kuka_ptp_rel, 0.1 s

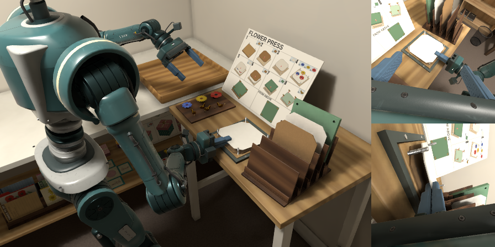R joints 6 26 -57 87 106 61 21, 469 -177 33, 98 -17 -12, 11 -2 99, 0. L joints 53 37 -59 112 -107 54 -10, 457 -8 264, 24 -76 -61, -95 -30 0, 110. Torso joints 489. Base. Camera -161 -834 793, 46 66 -60, 78 -62 -9

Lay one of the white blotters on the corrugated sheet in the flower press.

R: GRIP(11.8)
